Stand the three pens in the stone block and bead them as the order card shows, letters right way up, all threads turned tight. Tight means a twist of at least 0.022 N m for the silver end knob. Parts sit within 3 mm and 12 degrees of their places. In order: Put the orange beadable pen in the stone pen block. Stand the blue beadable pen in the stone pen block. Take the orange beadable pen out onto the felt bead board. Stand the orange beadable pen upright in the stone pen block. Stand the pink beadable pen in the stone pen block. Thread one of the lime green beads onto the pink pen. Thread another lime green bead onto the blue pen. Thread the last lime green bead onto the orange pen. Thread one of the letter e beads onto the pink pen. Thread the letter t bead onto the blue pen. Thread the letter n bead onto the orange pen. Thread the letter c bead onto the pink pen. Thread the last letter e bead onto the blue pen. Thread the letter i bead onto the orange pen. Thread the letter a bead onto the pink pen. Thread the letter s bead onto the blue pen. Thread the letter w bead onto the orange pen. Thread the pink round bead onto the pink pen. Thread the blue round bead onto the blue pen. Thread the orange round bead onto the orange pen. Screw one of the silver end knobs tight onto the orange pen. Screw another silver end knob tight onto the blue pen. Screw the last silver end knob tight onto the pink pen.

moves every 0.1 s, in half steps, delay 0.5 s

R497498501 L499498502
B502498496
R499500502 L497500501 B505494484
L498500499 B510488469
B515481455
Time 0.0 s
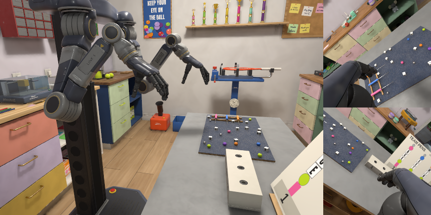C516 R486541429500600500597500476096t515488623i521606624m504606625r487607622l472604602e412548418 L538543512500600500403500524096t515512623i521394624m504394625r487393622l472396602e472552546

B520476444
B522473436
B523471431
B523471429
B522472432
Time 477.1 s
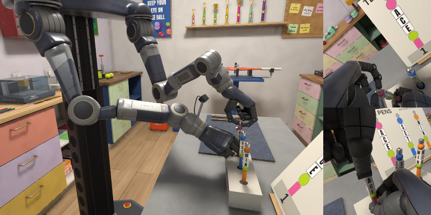C516 R561585407571566524543486411000t515535624i516557626m507544564r490542557l478542552e436548406 L562565409500600499403500524000t510464606i526445608m506455579r490459570l478461563e499547477

Lt504499500i497502500
Lt501497500i500505500
Lt500496499i501506499
hold
Lt499497500
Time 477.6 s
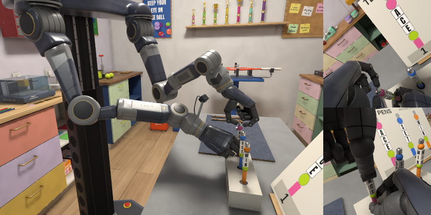C516 R561585407571566524543486411000t515535624i516557626m507544564r490542557l478542552e436548406 L562565409500600499403500524007t515469606i521439609m506455579r490459570l478461563e499547477

Lt498497500i501503499
Lt497497499i502503499
Lt496497499i503503499
Lt496497499i503504499
Lt497496499i503504499
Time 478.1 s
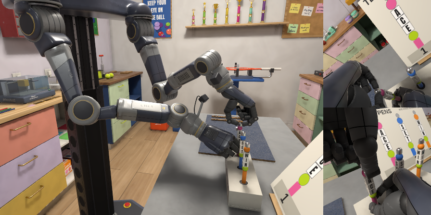C516 R561585407571566524543486411000t515535624i516557626m507544564r490542557l478542552e436548406 L562565409500600499403500524003t518467606i519443609m506455579r490459570l478461563e499547477

Lt497496499i502504499
Lt498496499i501504499
Lt498499500i502501500
Lt497502500i504498500
Li503497500
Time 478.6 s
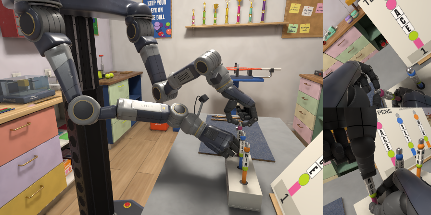C516 R561585407571566524543486411000t515535624i516557626m507544564r490542557l478542552e436548406 L562564409500600499403500524002t513466607i522443609m506455579r490459570l478461563e499547477

Lt501503500i500496500
Lt506503500i495495500
Lt509503500i491496500
Lt509502500i492497500
Lt505500499i495501499
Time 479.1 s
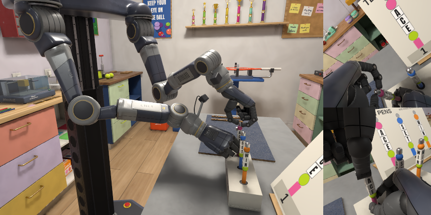C516 R561585407571566524543486411000t515535624i516557626m507544564r490542557l478542552e436548406 L562564409500600499403500524000t508464607i527445609m506455579r490459570l478461563e499547477

Lt502498499i498504499
Lt500496500i500506499
Li501505499
hold
Lt499498499
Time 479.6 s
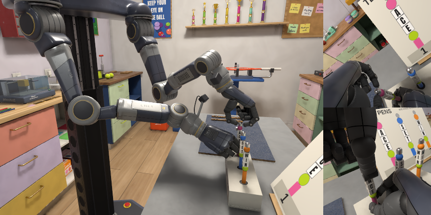C516 R561585407571566524543486411000t515535624i516557626m507544564r490542557l478542552e436548406 L562565409500600499403500524007t516469607i520438609m506455579r490459570l478461563e499547477

Lt498498499i502503499
Lt497497499i503503499
Lt496497499i503504499
Lt496496499i503504499
Lt497496499i503504499
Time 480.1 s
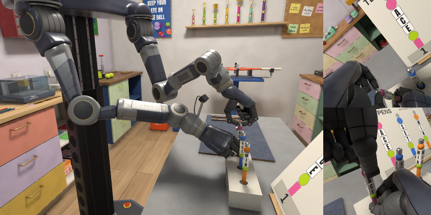C516 R561585407571566524543486411000t515535624i516557626m507544564r490542557l478542552e436548406 L562564409500600499403500524003t518466607i519442609m506455579r490459570l478461563e499547477

Lt498496500i502504499
Lt498499500i502502500
Lt497501500i502499500
Lt496502500i503497500
Lt498502500i501496500
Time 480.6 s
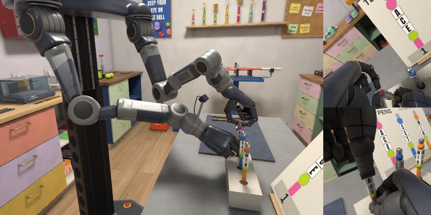C516 R561585407571566524543486411000t515535624i516557626m507544564r490542557l478542552e436548406 L562564409500600499403500524001t512465607i524444609m506455579r490459570l478461563e499547477

Lt504503500i497495500
Lt509503500i493496500
Lt510503500i491497500
Lt507501499i494500499
Lt503499499i497502499
